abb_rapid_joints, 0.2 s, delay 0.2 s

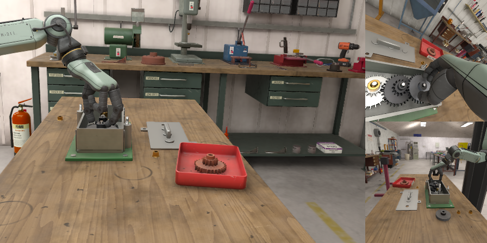R joints 50 -3 104 -29 -77 52, 303 -402 90, 0 0 -100, -20 -98 0, 43, tips 19 25 149, 31 87 150, 8 87 150, -13 49 80. Torso joints 834. Base. Camera -639 -775 364, 95 15 -26, 17 -98 6
MoveAbsJ [50.5,-2.9,104.1,-28.8,-77.5,51.5], vmax, fine, tool0;
g_MoveTo 42.7;
Set_thumb [19.2,25.0,148.6];
Set_index [31.2,87.0,149.8];
Set_middle [8.4,86.6,150.1];
Set_ring [-13.3,48.6,79.6];
Set_torso [834.1];
Set_base [0.0,0.0,0.0];

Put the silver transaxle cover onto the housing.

MoveAbsJ [50.7,0.2,109.1,-26.7,-82.7,44.5], vmax, fine, tool0;
g_MoveTo 43.0;
Set_thumb [19.4,24.8,148.6];
Set_index [30.5,87.4,149.8];
Set_middle [8.4,87.1,150.1];
Set_ring [-13.3,48.6,79.7];
Set_base [0.2,0.0,0.0];
